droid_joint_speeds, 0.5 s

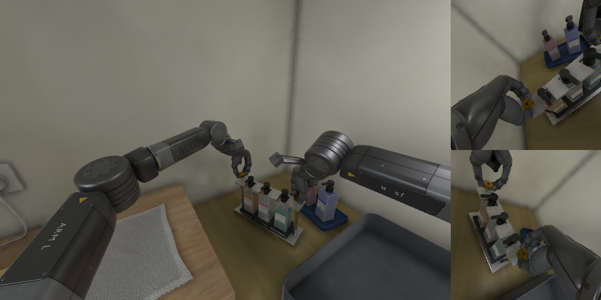R joints 111 10 -92 71 -107 68 -131, 644 39 937, 0 0 -100, 96 28 0, 20, tips 15 27 125, 24 63 126, 6 61 125, -10 43 55, -22 42 50. L joints 112 35 -97 57 101 -59 -5, 711 252 938, 0 0 -100, -91 43 0, 20, tips 16 -29 124, 24 -63 125, 6 -64 125, -10 -43 56, -22 -42 51. Torso joints 177. Base. Head 25 14. Camera 172 42 1293, 82 41 -40, 42 -90 -7

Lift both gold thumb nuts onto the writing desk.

[0.06, -0.09, -0.02, 0.32, -0.08, 0.13, 0.40, 0.95, 0.000, 0.000, 0.000, 0.000, 0.000, 0.000, 0.000, 0.000, 0.000, 0.000, 0.000, 0.000, 0.000, 0.000, 0.000, 0.03, 0.37, 0.01, 0.45, -0.09, 0.00, 0.10, 0.95, 0.000, 0.000, 0.000, 0.000, 0.000, 0.000, 0.000, 0.000, 0.000, 0.000, 0.000, 0.000, 0.000, 0.000, 0.000, 0.000, 0.000, 0.000, 0.000, 0.00, 0.00]
